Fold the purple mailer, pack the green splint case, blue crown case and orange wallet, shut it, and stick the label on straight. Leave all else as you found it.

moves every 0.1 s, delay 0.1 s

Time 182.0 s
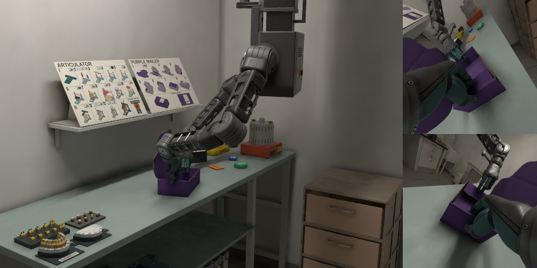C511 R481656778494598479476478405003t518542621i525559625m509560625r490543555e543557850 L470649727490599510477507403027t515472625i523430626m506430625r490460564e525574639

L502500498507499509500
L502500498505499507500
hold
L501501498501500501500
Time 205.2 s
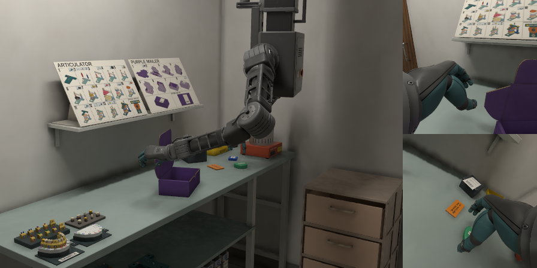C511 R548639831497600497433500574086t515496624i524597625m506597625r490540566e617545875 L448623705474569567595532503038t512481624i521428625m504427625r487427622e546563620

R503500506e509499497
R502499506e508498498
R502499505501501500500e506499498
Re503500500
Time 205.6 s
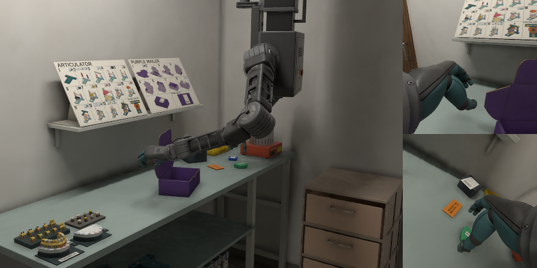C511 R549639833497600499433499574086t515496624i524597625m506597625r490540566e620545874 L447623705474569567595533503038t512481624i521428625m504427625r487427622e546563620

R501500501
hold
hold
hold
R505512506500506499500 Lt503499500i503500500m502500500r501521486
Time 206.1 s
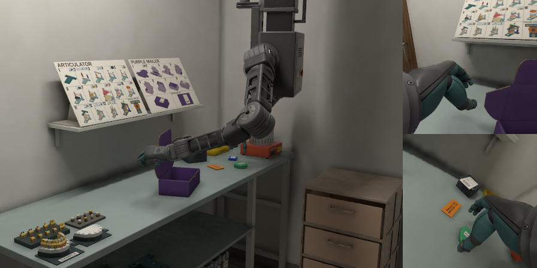C511 R549639834497600500433498575086t515496624i524597625m506597625r490540566e621545874 L447623705474569567594533503038t512481624i521428625m504427625r487427622e546563620

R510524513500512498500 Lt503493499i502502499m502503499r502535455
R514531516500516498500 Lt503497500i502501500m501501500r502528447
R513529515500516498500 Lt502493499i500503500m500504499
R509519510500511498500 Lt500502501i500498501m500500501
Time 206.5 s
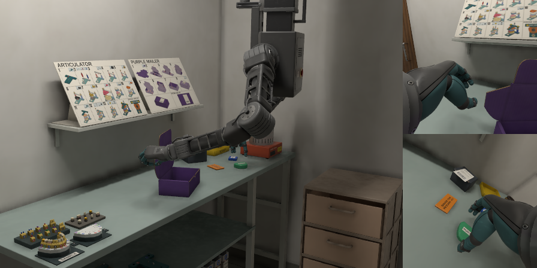C511 R552646838499600500444500583086t515496624i524597625m506597625r490540566e622549872 L447623705474569567595533503033t515477624i523429625m506429625r489461582e546563620

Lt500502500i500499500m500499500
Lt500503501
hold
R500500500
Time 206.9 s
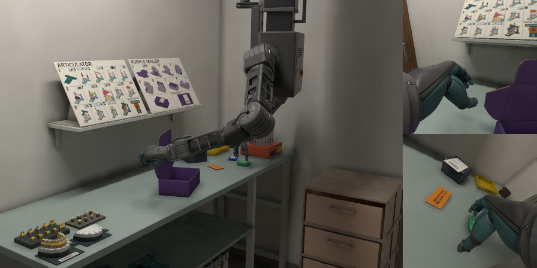C511 R555651841501600500452501588086t515496624i524597625m506597625r490540566e622552870 L447623705474569567594533503034t515478624i523428625m506428625r490460567e546563620

R502503505
R507509513
R508510516
R505506510
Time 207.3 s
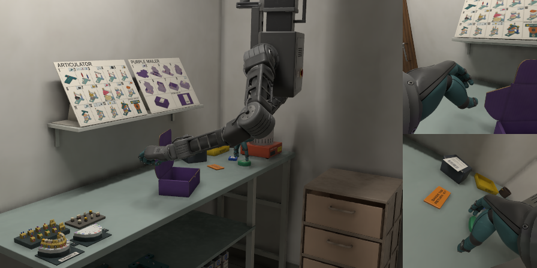C511 R556652843501600500452500588086t515496624i524597625m506597625r490540566e623551871 L447623705474569567594533503035t515478625i523428625m506428625r490460567e546563620

hold
R500500499
hold
R501500500500499500500
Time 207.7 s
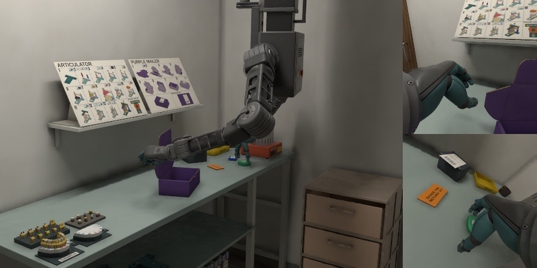C511 R557654845501600500452500588086t515496624i524597625m506597625r490540566e623549871 L447623705474569567594533503035t515478625i523428625m506428625r490460567e546563620

R502499503500493500500
R504497506500487500500
R505496508500483500500
R505496508500483500500
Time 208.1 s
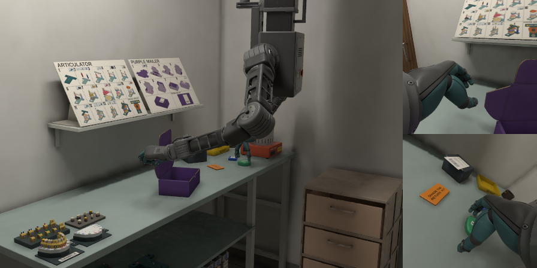C511 R558653847501600500442500582086t515496624i524597625m506597625r490540566e623546873 L447623705474569567594533503035t515478625i523428625m506428625r490460567e546563620

R505496508500483500500
R505496508500483500500
R506496508500483500500
R505497508500484500500
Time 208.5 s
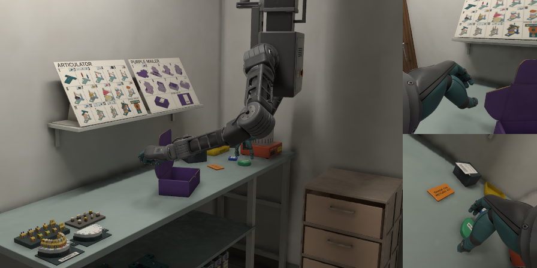C511 R560652850501600500424500565086t515496624i524597625m506597625r490540566e622537876 L447623705474569567595533503035t515478625i523428625m506428625r490460567e546563620

R503498505500490500500
R501499502
hold
hold
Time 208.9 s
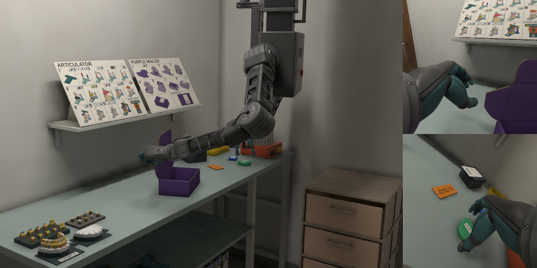C511 R561651851501600500417500556086t515496624i524597625m506597625r490540566e621531878 L447623705474569567595533503035t515478625i523428625m506428625r490460567e546563620

hold
R501500504500507501500
R502500508500514501500
R502500510500518500500
R502500509500518500500
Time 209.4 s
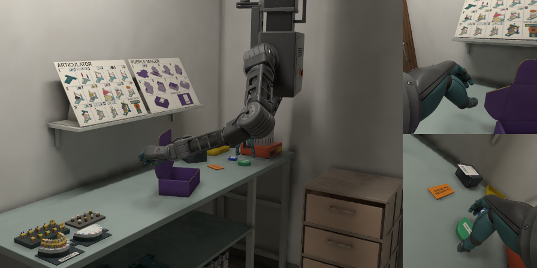C511 R562651853500600500423500563086t515496624i524597625m506597625r490540566e621532878 L447623705474569567595533503035t515478625i523428625m506428625r490460567e546563620

R502500509500518500500
R503500509500517500500
R502500506500511500500
R500500503500505500500
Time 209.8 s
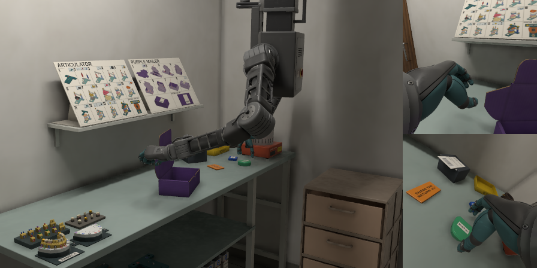C511 R563651857500600500440500580086t515496624i524597625m506597625r490540566e621534877 L447623705474569567594533503035t515478625i523428625m506428625r490460567e546563620

hold
hold
hold
R500516499t500505500i500495500m500495500
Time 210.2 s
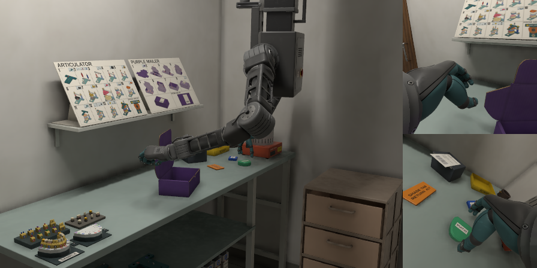C511 R563651858500600500444500583086t515496624i524597625m506597625r490540566e621534877 L447623705474569567594533503035t515478625i523428625m506428625r490460567e546563620

R500530500
R500531499t500505500
R500521500t500505500i500496500m500495500
R500511501t500505500i500495500m500495500
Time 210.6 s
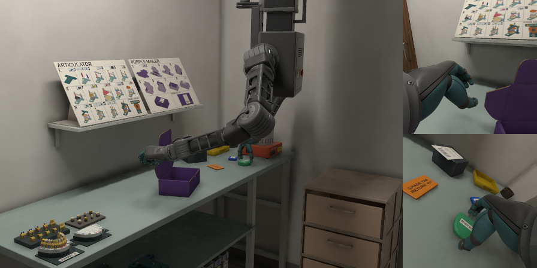C511 R563660857500600500444500583076t515501624i524592625m506593625r490540566e623542874 L447623705474569567595533503035t515478625i523428625m506428625r490460567e546563620

R501506500t500505500m500495500
R500502500t500505500i500495500m500495500
R500501500t500504500i500495500m500495500
Rt500504500i500495500m500495500
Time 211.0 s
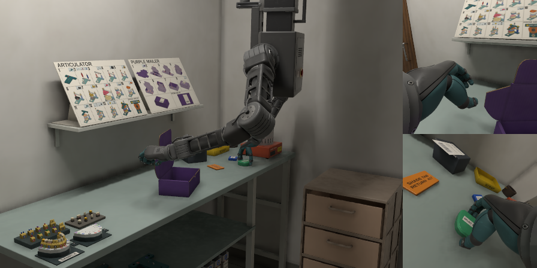C511 R563663857500600500444500583065t515507624i524587625m506587626r490540566e623545873 L447623705474569567594533503035t515478625i523428625m506428625r490460567e546563620

Rt500504500i500495500m500495500
Rt500504500i500495500m500495500
Rt500499500i499500500m500495500
Rt500501500i499500500m500499500
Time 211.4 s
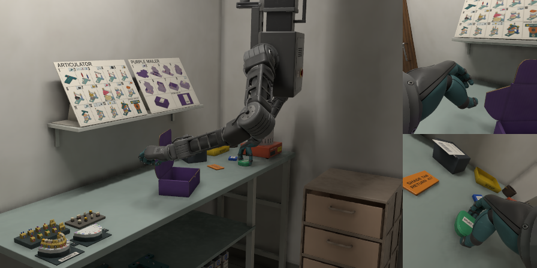C511 R563663857500600500444500583057t515510624i524582626m506581626r490540566e623545873 L447623705474569567594533503035t515478625i523428625m506428625r490460567e546563620

Rt500509500i499497500m500497499r500500499
Rt501517499i500493500m500495499r500500497
Rt501519498i500491499m500492498
Rr500500497
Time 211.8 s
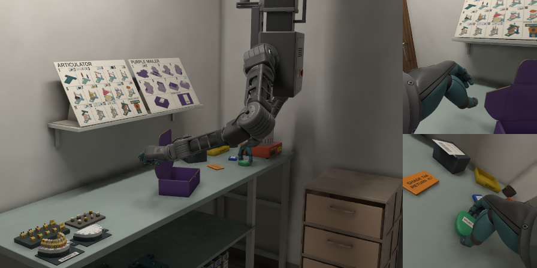C511 R563663857500600500444500583055t515511625i523582626m506580626r490540564e623545873 L447623705474569567594533503035t515478625i523428625m506428625r490460567e546563620

Rt501518498i499490499m500490498r500500497
hold
Rr500501497
hold
hold
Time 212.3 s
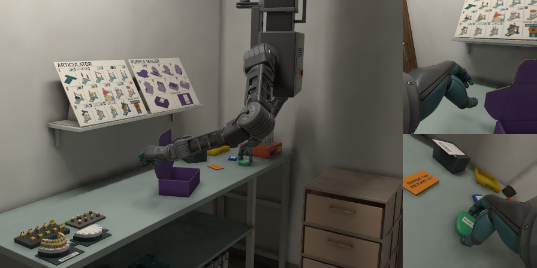C511 R563663857500600500444500583054t515511625i523581625m507580625r490541559e623545873 L447623705474569567594533503035t515478625i523428625m506428625r490460567e546563620

R500496500r500501497
R500491500
R500482500
R499473498500499500500
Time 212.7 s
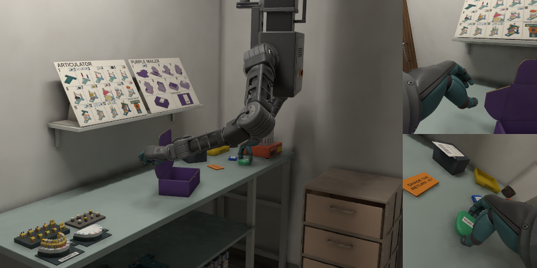C511 R563661857500600500444500583054t515511625i523581625m507580625r490542556e623544873 L447623705474569567594533503035t515478625i523428625m506428625r490460567e546563620

R490464488500493500500
R481460477500486500500
R475465468500481500500
R474474465500480500500
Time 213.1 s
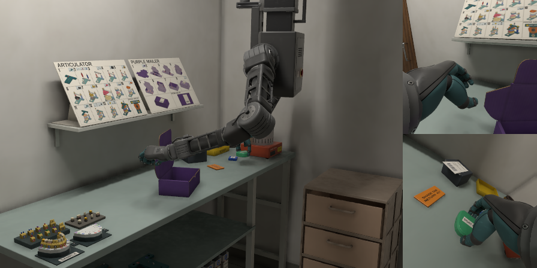C511 R558646851500600500434500575054t515511625i523581625m507580625r490542556e621535877 L447623705474569567594533503035t515478625i523428625m506428625r490460567e546563620

R473485464500480500500
R472493464500479500500
R472497465500479500500
R473498465499479500500
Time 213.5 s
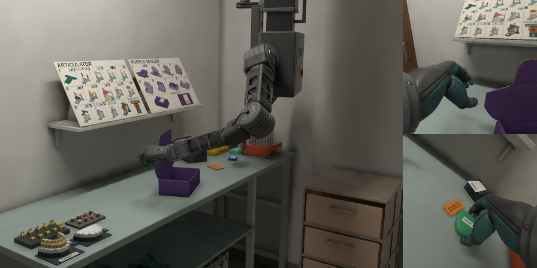C511 R547641837501600501416500554054t515511625i523581625m507580625r490542556e621538877 L447623705474569567594533503035t515478625i523428625m506428625r490460567e546563620

R473498465499480500500e492523493
R473499465500480501500e489524493
R473498465500479501500
R473499464500479500500
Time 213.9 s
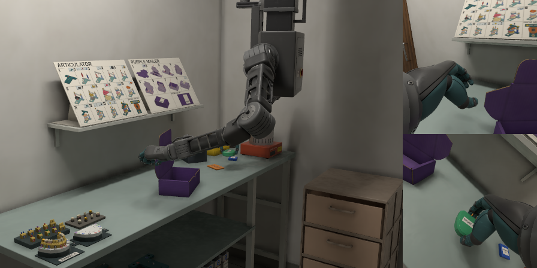C511 R536640823500600501404500528054t515511625i523581625m507580625r490542556e618548874 L447623705474569567594533503035t515478625i523428625m506428625r490460567e546563620

R473498465500479500500
R473498465500480500500
R473498465499480500500
R473498465499480500500
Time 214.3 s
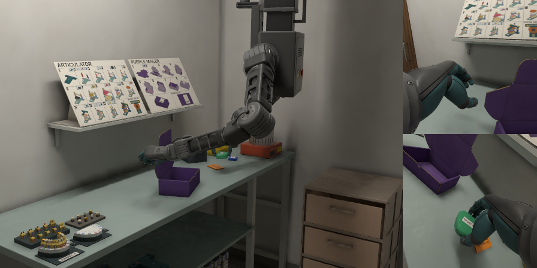C511 R525640809500600501400500500054t515511625i523581625m507580625r490542556e611558870 L447623705474569567594533503035t515478625i523428625m506428625r490460567e546563620

R473498465500479500500
R473498465500479500500
R473498465500479500500e463514491
R473498465500480501500e460511491
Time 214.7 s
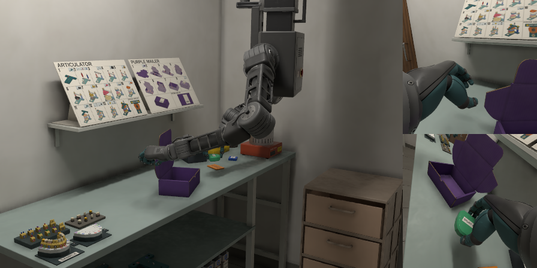C511 R514639795501600500404501471054t515511625i523581625m507580625r490542556e600566866 L447623705474569567594533503035t515478625i523428625m506428625r490460567e546563620

R473499466500480501500e459509489
R473500465499479500500
R472499465499479500500
R472499465500480500500
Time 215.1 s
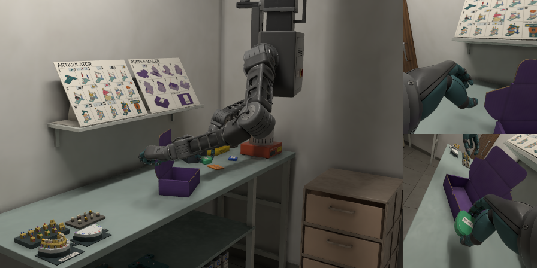C511 R503639780500600500416500445054t515511625i523581625m507580625r490542556e584570862 L448623705474569567594533503035t515478625i523428625m506428625r490460567e546563620

R473500465500480500500
R473500465500480500500
R473500466500479500500
R473500465500479500500
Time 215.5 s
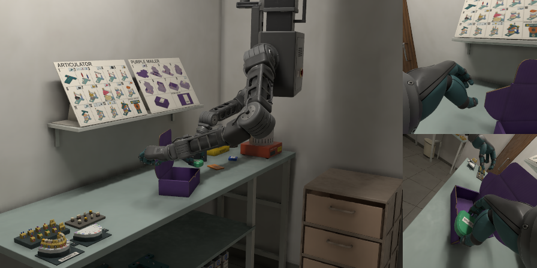C511 R493639768500600500432500426054t515511625i523581625m507580625r490542556e565570854 L447623705474569567594533503035t515478625i523428625m506428625r490460567e546563620

R473500465500480500500
R472500465500480500500
R472502466500480500500
R474507467500480500500
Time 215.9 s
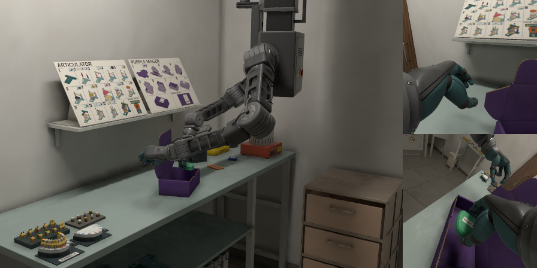C511 R481639752500600501459501409054t515511625i523581625m507580625r490542556e548568843 L447623705474569567594533503035t515478625i523428625m506428625r490460567e546563620

R480520473499484500500
R487534482500489500500t502518498m499491498r500501500
R494544492
R497543497500498501500
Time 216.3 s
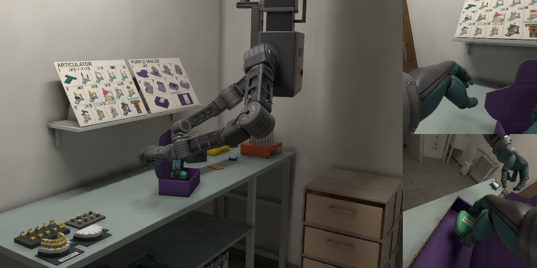C511 R474648742501600500478501402054t515511625i523581625m506580625r490543556e538569825 L447623705474569567594533503035t515478625i523428625m506428625r490460567e546563620

R499535501
R500525501
R500513501
hold
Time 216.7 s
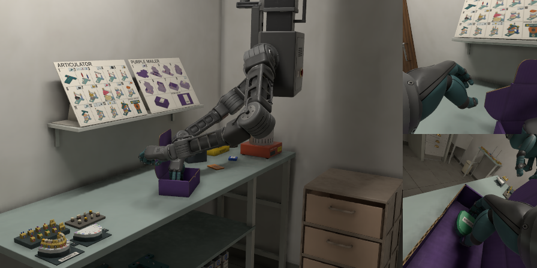C511 R474661742501600500479500402054t516511625i523581625m506580625r490543556e539573815 L447623705474569567594533503035t515478625i523428625m506428625r490460567e546563620

hold
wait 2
Rt501514499i500493500m500493499
Rt500505500i500498500m500498500
Rt500499500i500501500m500501500
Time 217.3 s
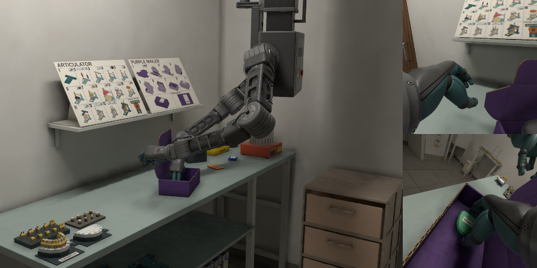C511 R474662742500600500479500402054t516511625i523582625m506580625r490543556e540573815 L447623705474569567595533503035t515478625i523428625m506428625r490460567e546563620

Rt500497500i500503500m500503500
Rt500495500i500505500m500505500
Rt500489500i500511500m500513500r500498504
Rt500492500i500508500m500511500r500499505
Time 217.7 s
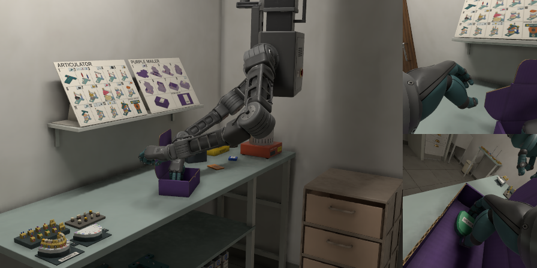C511 R474662742500600500479500402061t516508625i524585626m506583626r490543556e540573815 L447623705474569567595533503035t515478625i523428625m506428625r490460567e546563620

Rm500507500r500499505
Rr500499505
R500499500t499500500r500499505
R500495500r500499504
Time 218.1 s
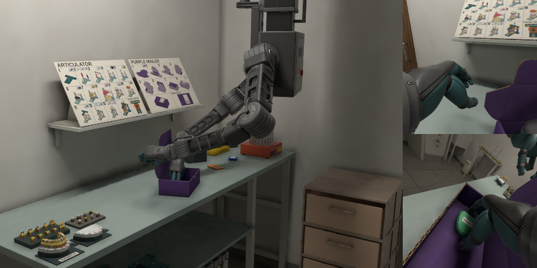C511 R473662742500600500479500402078t516500625i524593626m506593626r490541562e540573815 L447623705474569567595533503035t515478625i523428625m506428625r490460567e546563620

R500484500e496493513
R500472500
R500458501500501500500
R503451505500502500500
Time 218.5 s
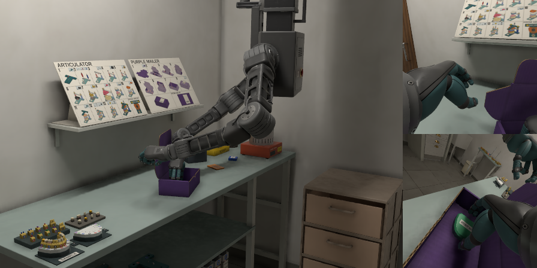C511 R473656742500600500479500402078t515500625i524593626m506593626r490540566e538571819 L447623705474569567594533503035t515478625i523428625m506428625r490460567e546563620

R510458519500506499500
R518473536500511499500
R526488548500515499500e529494556
R528496551500516500500e536494553
